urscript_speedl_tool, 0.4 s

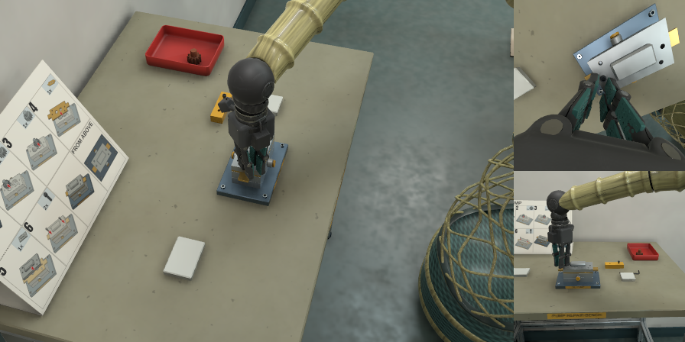R -9 1032 901, 0 100 0, 87 0 49, 14. Camera 1132, 0 76 65, 100 0 0

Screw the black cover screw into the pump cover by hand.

speedl(in_tool([-0.002, -0.001, -0.025, 0.00, 0.00, -0.13]), a=5)
rq_move(214)
